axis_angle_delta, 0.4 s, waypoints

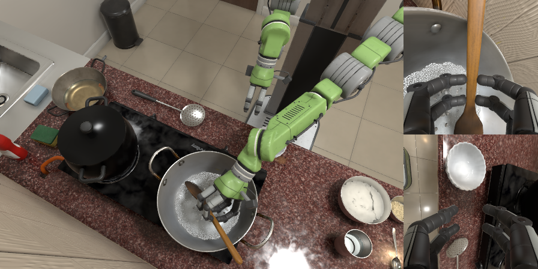R 458 -147 169, 47 6 -88, 87 12 47, 40, tips 19 -28 146, 18 28 146, -18 28 146, -18 -28 147. L 860 -114 180, 79 -20 -58, 36 -61 71, 13, tips 18 16 129, 18 -13 129, -18 -14 129, -18 15 129. Camera 975 -65 925, -40 -22 -89, -46 89 -2

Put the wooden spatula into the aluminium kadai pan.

right position: 0.0 0.0 0.0; gripper: 4.1; index: 0.0 0.1 0.1; middle: 0.0 0.0 0.0; ring: 0.0 -0.1 0.0
left gripper: 1.4; thumb: 0.0 0.1 0.0; index: 0.0 -0.1 0.0; middle: 0.0 -0.1 0.0; ring: 0.0 0.1 0.0
